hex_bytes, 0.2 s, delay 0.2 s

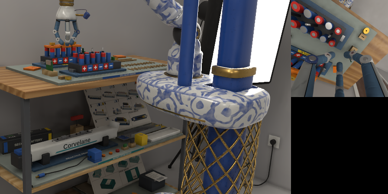R -324 178 1588, 1 100 0, -70 1 -72, 27, tips 0 -22 146, 19 11 146, -18 11 146. Base. Camera 1186, 1 24 97, 100 -5 0

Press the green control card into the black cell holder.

7DC9408CC800800800CE1800800800800800800800800800800800800
